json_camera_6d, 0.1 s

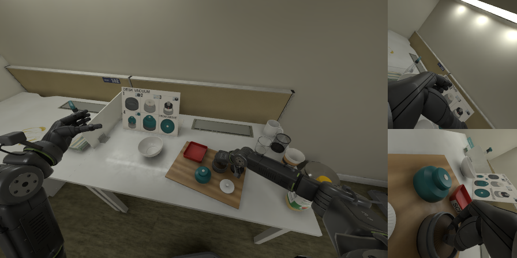R 146 188 770, 13 48 87, -92 -26 28, 2, tips 13 29 104, 13 50 105, 5 37 58, -8 34 52, -18 33 47. L -299 -28 404, 65 -44 62, 75 42 -50, 81, tips 13 10 103, 18 -89 104, 3 -89 105, -11 -90 102, -24 -88 86. Base. Camera 719, 0 -72 -69
{"right": {"position": [0.146, 0.188, 0.770], "rotation": [-0.362, 0.840, -0.405, -0.923, -0.263, 0.280], "gripper": 0.002, "thumb": [0.013, 0.029, 0.104], "index": [0.013, 0.050, 0.105], "middle": [0.005, 0.037, 0.058], "ring": [-0.008, 0.034, 0.052], "little": [-0.018, 0.033, 0.047]}, "left": {"position": [-0.299, -0.028, 0.404], "rotation": [0.040, -0.792, -0.609, 0.755, 0.423, -0.501], "gripper": 0.081, "thumb": [0.013, 0.010, 0.103], "index": [0.018, -0.089, 0.104], "middle": [0.003, -0.089, 0.105], "ring": [-0.011, -0.090, 0.102], "little": [-0.024, -0.088, 0.086]}, "base": [0.000, 0.000, 0.000]}

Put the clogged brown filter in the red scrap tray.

{"right": {"position": [0.145, 0.176, 0.758], "rotation": [-0.361, 0.840, -0.405, -0.923, -0.262, 0.280], "gripper": 0.000, "thumb": [0.014, 0.041, 0.100], "index": [0.015, 0.039, 0.102], "middle": [0.005, 0.037, 0.056], "ring": [-0.008, 0.034, 0.050], "little": [-0.017, 0.033, 0.045]}, "left": {"position": [-0.299, -0.028, 0.404], "rotation": [0.042, -0.792, -0.609, 0.755, 0.425, -0.500], "gripper": 0.081, "thumb": [0.013, 0.010, 0.103], "index": [0.018, -0.089, 0.104], "middle": [0.003, -0.089, 0.105], "ring": [-0.011, -0.090, 0.102], "little": [-0.024, -0.088, 0.086]}, "base": [0.000, 0.000, 0.000]}
